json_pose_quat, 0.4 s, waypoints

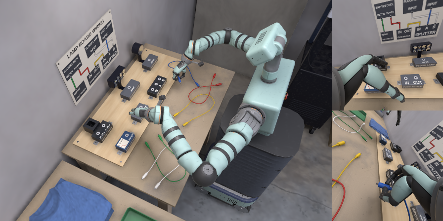R 487 -10 981, -3 6 -100, 57 82 3, 3, tips 15 26 91, 16 47 93, 6 38 53. L 518 332 1080, 23 -52 -82, -91 -41 0, 81, tips 13 10 103, 18 -89 104, 3 -89 105. Base. Camera 91 931 2120, 26 -51 -82, -89 -45 0
{"right": {"position": [0.487, -0.010, 0.981], "rotation": [0.022, -0.301, -0.953, -0.024], "gripper": 0.003, "thumb": [0.015, 0.026, 0.091], "index": [0.016, 0.047, 0.093], "middle": [0.006, 0.038, 0.053]}, "left": {"position": [0.518, 0.332, 1.080], "rotation": [0.161, 0.802, -0.518, 0.249], "gripper": 0.081, "thumb": [0.013, 0.010, 0.103], "index": [0.018, -0.089, 0.104], "middle": [0.003, -0.089, 0.105]}, "base": [0.000, 0.000, 0.000]}

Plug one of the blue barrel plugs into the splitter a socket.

{"right": {"position": [0.535, 0.008, 1.017], "rotation": [-0.183, -0.271, -0.944, 0.031], "gripper": 0.001, "thumb": [0.016, 0.043, 0.082], "index": [0.019, 0.031, 0.081], "middle": [0.006, 0.037, 0.053]}}
